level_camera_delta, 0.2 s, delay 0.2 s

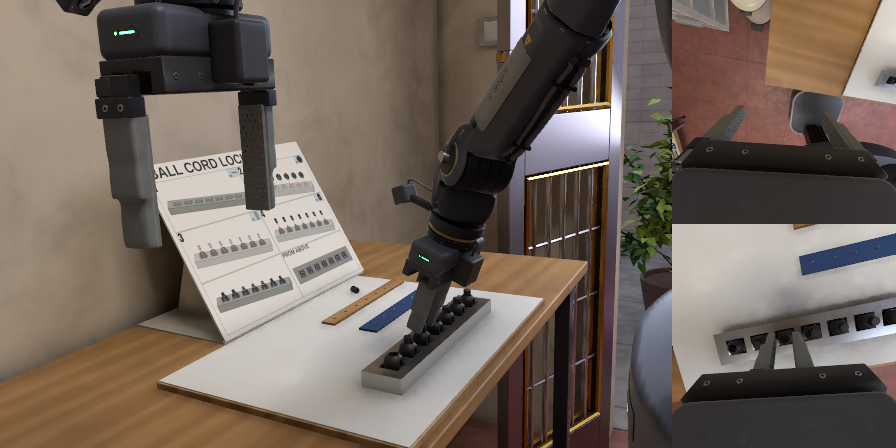R 100 304 827, -28 94 21, 62 1 78, 23. L -86 72 418, 0 100 0, 45 0 89, 110. Camera 369, -1 20 98, 100 5 0

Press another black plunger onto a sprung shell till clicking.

R498500504477486465500 L499500499500500500500
